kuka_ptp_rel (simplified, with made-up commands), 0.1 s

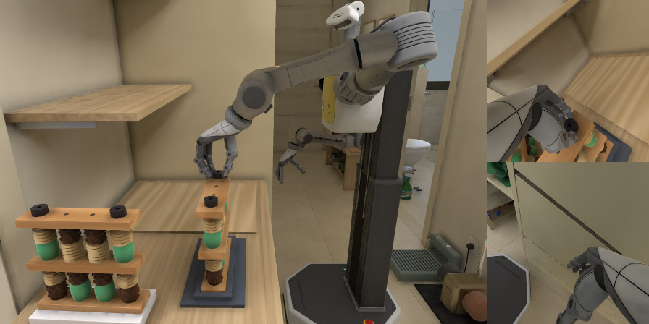R joints -34 17 -26 140 -3 -89 20, 223 -246 792, -38 0 -93, 93 2 -38, 104, tips 9 -10 133, 25 112 135, 7 113 135, -11 113 131. L joints 27 110 -40 107 118 -37 -20, 524 577 1117, 0 1 -100, -92 40 0, 20, tips 16 -34 134, 25 -71 135, 6 -69 135, -11 -65 131. Torso joints 807. Base. Camera 446 1361 1400, 2 -95 -31, -100 -2 -1

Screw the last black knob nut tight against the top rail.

R: PTP_REL {A1 -0.02, A2 0.02, A3 0.04, A4 0.01, A5 0.05, A6 0.02, A7 -0.01}
L: PTP_REL {A1 2.48, A2 -3.34, A3 0.65, A4 -5.12, A5 3.34, A6 -8.88, A7 -11.43}
L: GRIP(5.7)
